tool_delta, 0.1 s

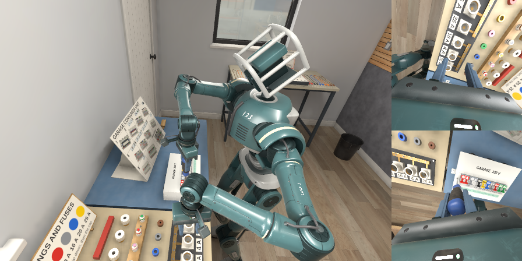R -3 618 617, 0 100 0, -43 0 90, 29. L 21 651 361, -2 100 0, -99 -2 -16, 42. Base. Camera 847, 4 58 81, 100 -6 0

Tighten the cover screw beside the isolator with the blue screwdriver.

R500502503500500557471 L500500500 B500500500
